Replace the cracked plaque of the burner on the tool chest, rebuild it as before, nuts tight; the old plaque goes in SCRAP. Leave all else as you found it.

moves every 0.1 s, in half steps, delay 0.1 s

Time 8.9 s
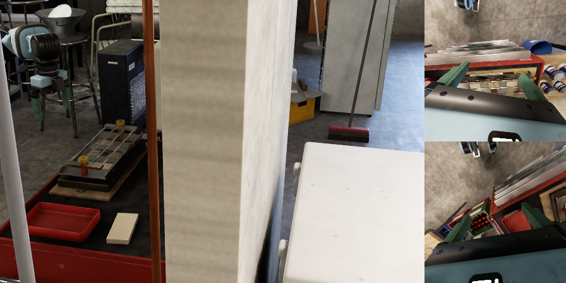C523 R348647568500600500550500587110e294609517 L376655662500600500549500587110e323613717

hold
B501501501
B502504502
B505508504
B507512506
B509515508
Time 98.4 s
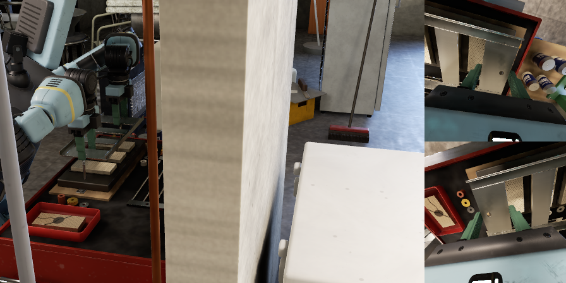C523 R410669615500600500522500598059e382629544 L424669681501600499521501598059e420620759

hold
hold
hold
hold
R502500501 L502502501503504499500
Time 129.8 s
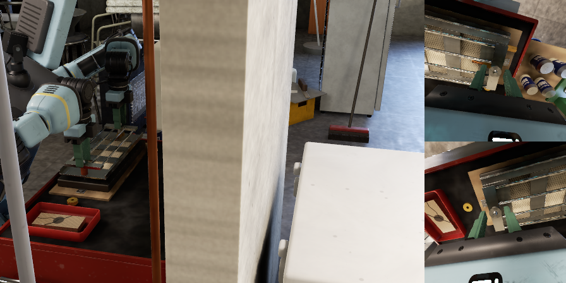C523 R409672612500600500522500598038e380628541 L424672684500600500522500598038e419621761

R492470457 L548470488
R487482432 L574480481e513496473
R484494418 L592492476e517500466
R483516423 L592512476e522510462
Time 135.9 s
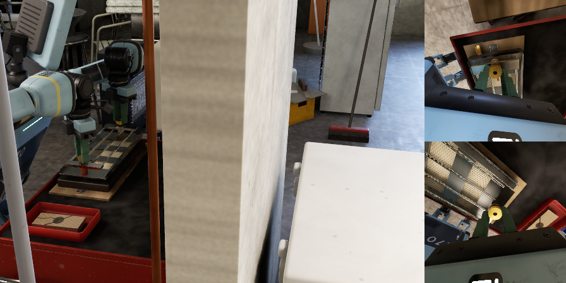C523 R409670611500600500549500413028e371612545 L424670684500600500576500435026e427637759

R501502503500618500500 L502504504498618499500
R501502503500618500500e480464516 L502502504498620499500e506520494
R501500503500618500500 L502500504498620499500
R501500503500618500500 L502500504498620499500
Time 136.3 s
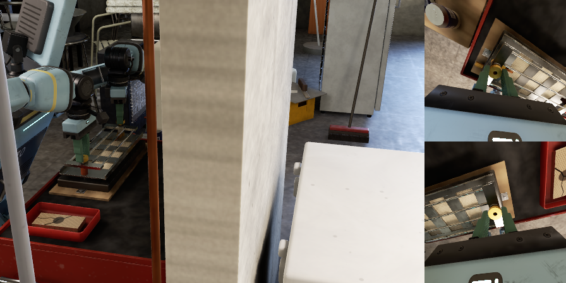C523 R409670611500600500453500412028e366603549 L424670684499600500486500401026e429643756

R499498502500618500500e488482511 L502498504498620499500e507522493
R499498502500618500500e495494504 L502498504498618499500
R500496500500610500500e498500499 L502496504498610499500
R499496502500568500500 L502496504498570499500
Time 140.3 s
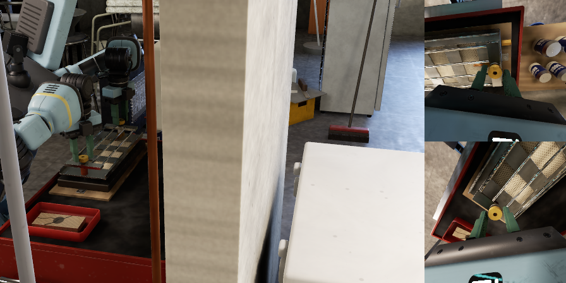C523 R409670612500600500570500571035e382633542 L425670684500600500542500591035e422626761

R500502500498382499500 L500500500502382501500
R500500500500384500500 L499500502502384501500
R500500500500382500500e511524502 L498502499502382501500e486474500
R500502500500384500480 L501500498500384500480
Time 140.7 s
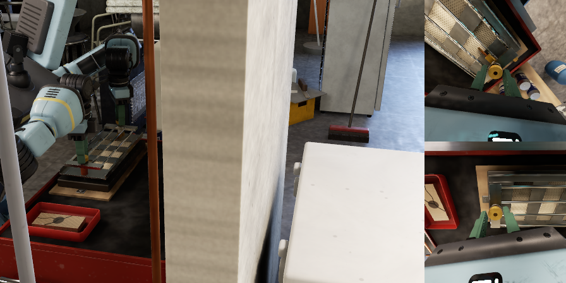C523 R409670611500600500489500599035e384638542 L424670684500600500456500590035e419621761

R500500500498414499500 L500500500500414500500
R500500500500460500500 L500500500500460500500
hold
hold
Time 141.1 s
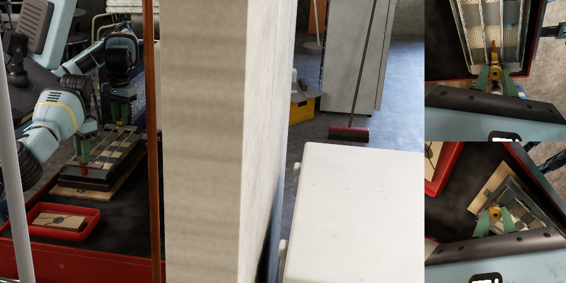C523 R409671611500600500433499574026e386642543 L424670684500600500412500547028e417617761

R501500498500532500500e491476496 L501500498500532500500e513520499
R500500500500580500500 L500500500500580500500
R500500500500610500500e486468496 L500500500498610499500
R501500498500618500500 L501500498498618499500
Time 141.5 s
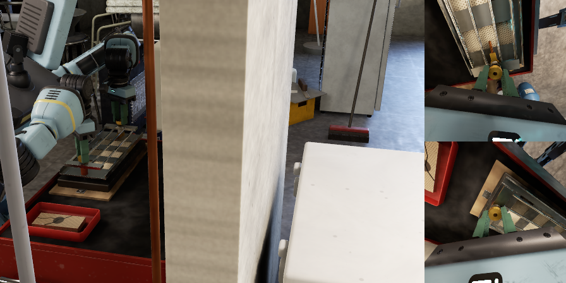C523 R409671611500600500466500594026e384637542 L424670684500600501436499577028e420622761

R501500498500612500500 L501500498498614499500
R501500498500606500500e488476497 L501500498498608499500e506514502
R501500498500606500500 L501500498498606499500
R501500498502612501500 L501500498497610501500e507516500
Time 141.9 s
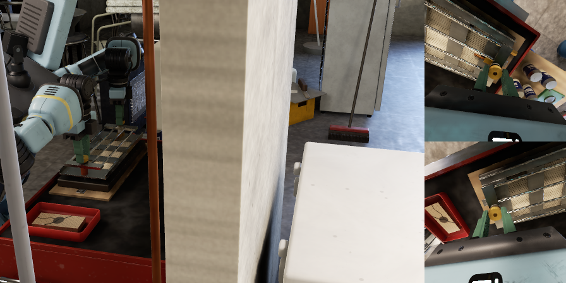C523 R409671611500600500547500588026e381632542 L424671684500600501515499599028e422626760

R501500498502616501500 L501500498497616501500
R501500498500618500500e486470500 L501500498497618501500
R501500498500618500500 L501500498497616501500
R500500500500618500500 L501500498497616501500e508522498
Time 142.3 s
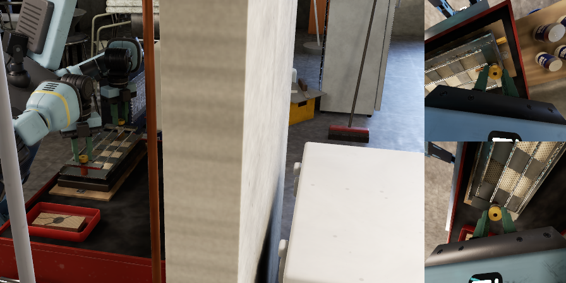C523 R409671612500600500598500520026e379626542 L424671684500600501585500552028e424632760

R500500500500616500500 L501500498497618501500
R500500500500616500500e484470502 L501500498498618499500
R500500500500618500500 L501500498498618499500
R500502500500618500500 L501500498498618499500e508520495
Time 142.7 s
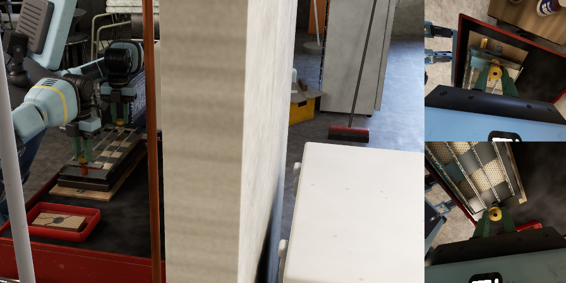C523 R409671611500600500584500446026e377622542 L424671684500600501597500478028e426635759

R500502500500618500500 L501500498498618499500
R500502500500618500500e482470505 L501500498498618499500
R500502500501618498500 L500500500497618501500e506520494
R500502500500618500500 L500500500497618501500
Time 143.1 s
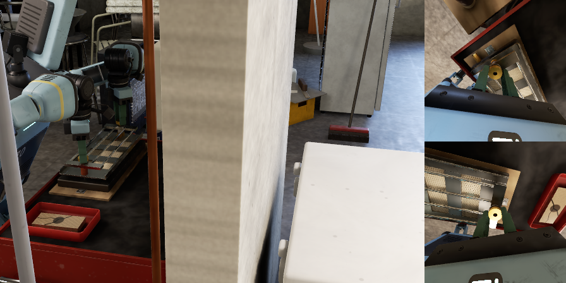C523 R409671611500600500500500400026e372614544 L424671684500600501534501406028e428641757

R500502500500618500500 L500500500498618499500
R500502500500618500500e482468510 L502500501498618499500e507522493
R500502500500618500500 L502500501497618501500
R499502502500618500500 L502500501497618501500
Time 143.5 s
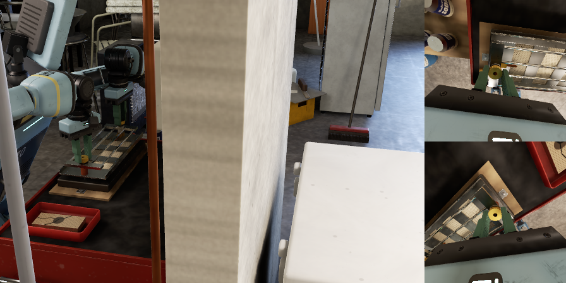C523 R409671611500600500422500438026e369607546 L424671684500600501448501415028e430646755

R499502502500600500510e481470514 L502500501498600499510e502518494
R500502500500552500509 L502500501500552500507
L502500501500516500500
R500500500501502498500 L500502500
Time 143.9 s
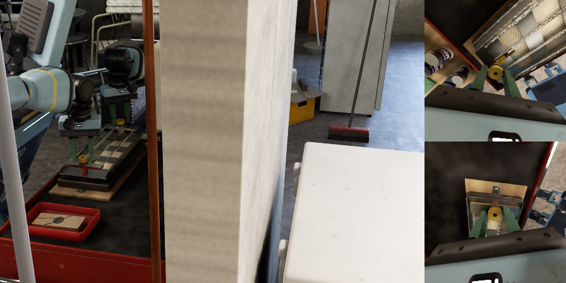C523 R409671611500600500401500489035e367603548 L424671684500600501410500456035e431649754

R500500500501482498500e505514492 L500502500499480502500e495488508
R500498500500436500500 L500500500499434502500
R500500500500398500500 L500498500500398500500e491472513
R500500500500384500500 L498500499500386500500
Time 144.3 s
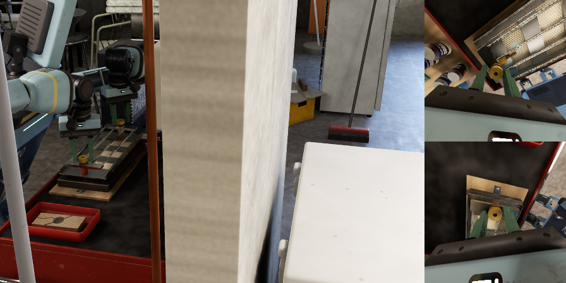C523 R409671611500600500409500459035e369608546 L425671684500600500428500430035e429645756

R500500500500382500500 L500500500502382501500
R500500500500382500500e516528489 L500500500502382501500e492476509
R501500498500384500500 L500500500502384501500
R500500500498384499500 L499500502500384500500
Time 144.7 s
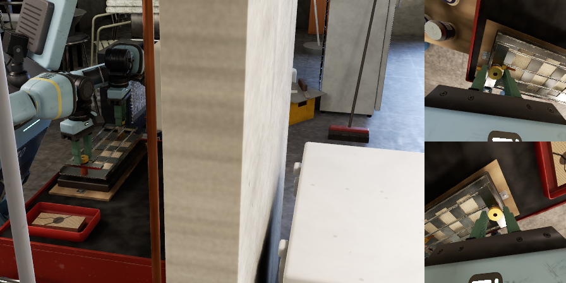C523 R409671611500600500464500407035e372614544 L425671684500600500498500400035e428641757

R500500500500382500500e513528494 L500500500500382500500e492476509
R500500500500382500500 L500500500502382501500
R500500500500382500500 L498500499502382501500
R500500500500382500500e512526496 L498500499500382500500e491476506
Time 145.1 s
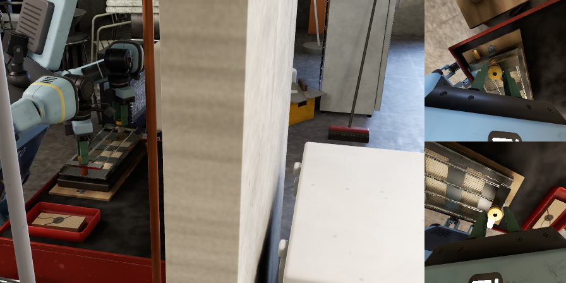C523 R409671611500600500549500413035e375620542 L425671684500600500576500435035e426636759

R500500500500384500500 L500500500500382500500
R500500500500382500500 L500498500500382500500
R500500500500382500500e513524499 L501500498501382503500e489474502
R500500500500382500500 L501500498501382503500
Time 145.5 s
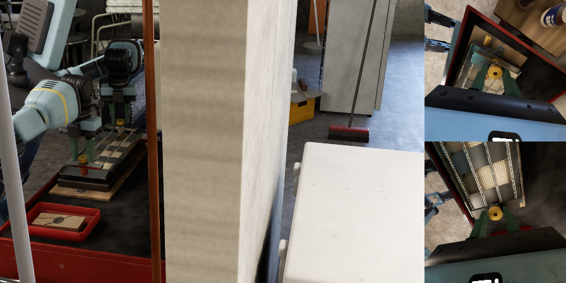C523 R409671611500600500599500484035e379627541 L424671684500600500598500518035e424632760

R500500500500382500500 L500500500502382501500
R500502500500382500500e512524500 L500500500500384500500e487476506
R500500500498382499500 L500500500500384500500
R500500500498382499500 L497498501502382501500
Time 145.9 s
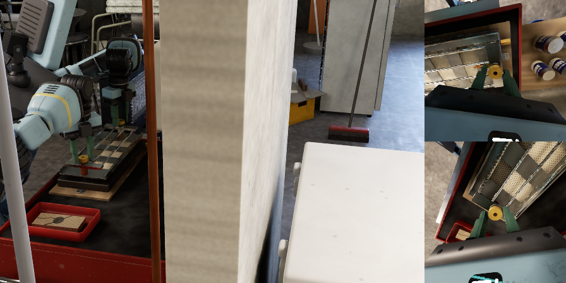C523 R409671611500600500575500567035e381632541 L425671684500600500548500588035e422626761

R500500500500382500500e511524502 L498500499502382501500e487474501
R501500498500384500500 L501500498500382500500
R500500500500384500500e509522501 L500500500500382500500
R500500500500382500500 L499500502502382501500
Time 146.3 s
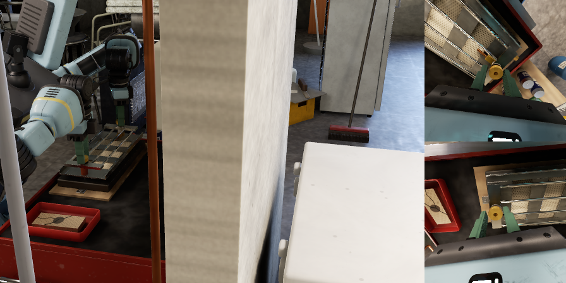C523 R409671611500600500495500600035e384638542 L425671684500600500462500592035e419621761

R500500500498400499500 L500500500502402501500
R500502500498446499500 L501500498500446500500
Le494492501
hold
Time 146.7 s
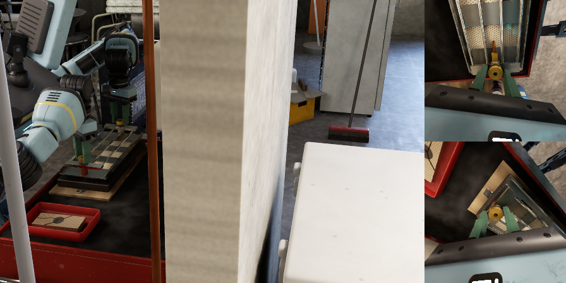C523 R409671611500600500434500575035e386642543 L425671684500600500412500548035e417617761

hold
R500500500500500500480 L500500500500500500480
hold
hold
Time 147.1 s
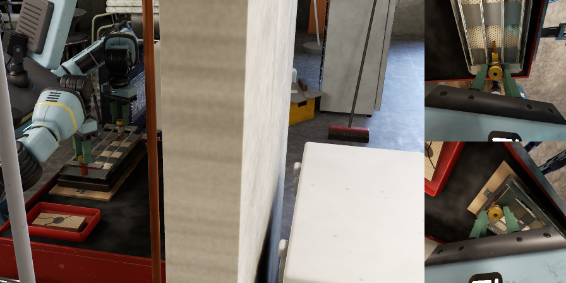C523 R409671611500600500433500574031e386642543 L425671684500600500412500547032e416616761

hold
R500500500500518500500e491482496 L500500500500520500500e509516501
R500500500502564501500e486468496 L502500501500564500500
R500500500502602501500 L502500501498602499500e519536500
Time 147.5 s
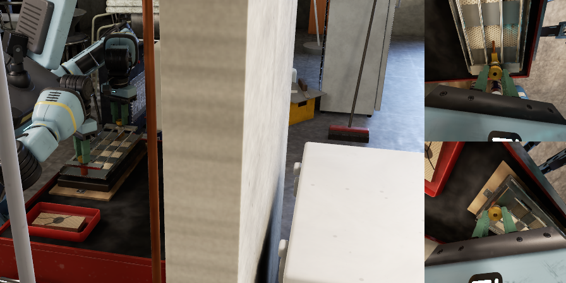C523 R409671611500600500437500578028e385640543 L424671684500600500415500552028e417618761

R501500498502616501500 L502500501498616499500
R501500498502616501500e486474496 L503500499498614499500
R501500498502610501500 L503500499498608499500e508516498
R501500498500606500500 L503500499498606499500e504510500
